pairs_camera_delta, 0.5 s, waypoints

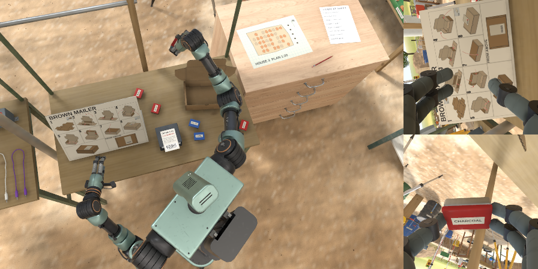R -118 -442 1486, -35 -22 91, -53 85 -1, 52, tips 0 -38 146, 12 31 147, -12 31 147. L -442 130 1358, -3 -66 75, -11 74 66, 44, tips 0 31 145, 12 -30 147, -12 -30 146. Base. Camera 1601, 6 -32 -95

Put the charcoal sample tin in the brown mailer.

R: position x=+1 y=+0 z=-1 rotation rx=-0.2 ry=-0.4 rz=+0.1 grip=-16 thumb thumb_x=+0 thumb_y=+10 thumb_z=-1 index index_x=+0 index_y=-7 index_z=-1 middle middle_x=+0 middle_y=-10 middle_z=-2 | L: position x=+1 y=+0 z=-1 rotation rx=+0.1 ry=-0.1 rz=+0.0 thumb thumb_x=+0 thumb_y=+0 thumb_z=+0 index index_x=+0 index_y=+0 index_z=+0 middle middle_x=+0 middle_y=+0 middle_z=+0 | base forward=+24 left=-3 turn_left=-10.5
